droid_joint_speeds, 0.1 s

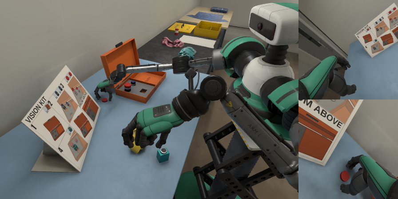R joints 67 27 -52 39 40 -51 27, 714 -338 868, 1 0 -100, 96 -26 1, 55, tips 15 12 125, 24 81 125, 6 82 125, -10 40 66, -21 39 60. L joints 77 73 -46 116 69 -82 38, 500 298 1178, 14 0 -99, -99 0 -14, 56, tips 15 -11 124, 24 -82 125, 6 -83 125, -10 -40 66, -21 -39 60. Torso joints 294. Base. Camera 530 645 1555, -7 -82 -57, -100 5 6

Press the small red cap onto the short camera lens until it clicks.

[0.00, -0.05, 0.00, -0.12, 0.01, 0.07, -0.04, 0.43, 0.000, 0.000, 0.000, 0.000, 0.000, 0.000, 0.000, 0.000, 0.000, 0.000, 0.000, 0.000, 0.000, 0.000, 0.000, 0.00, -0.01, 0.00, 0.00, 0.00, 0.00, 0.00, 0.42, 0.000, 0.000, 0.000, 0.000, 0.000, 0.000, 0.000, 0.000, 0.000, 0.000, 0.000, 0.000, 0.000, 0.000, 0.000, 0.000, 0.000, 0.000, 0.00]
